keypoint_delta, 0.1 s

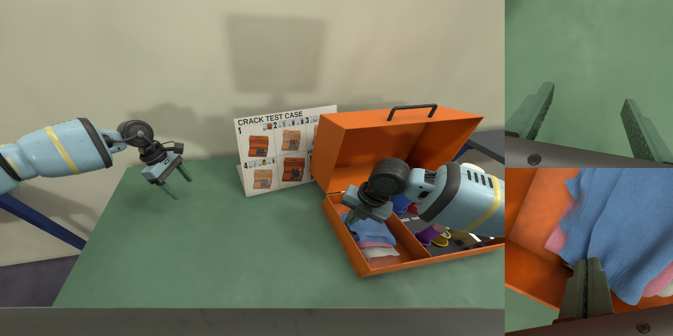R 316 497 274, -2 100 2, 81 2 -59, 1. L -234 436 359, 35 93 -10, -26 -1 -97, 70. Base. Head 0 44. Camera 551, 0 70 72, 100 0 0

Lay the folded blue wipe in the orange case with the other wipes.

R500500500497500503504500498 L500500500 B500500500 E500500
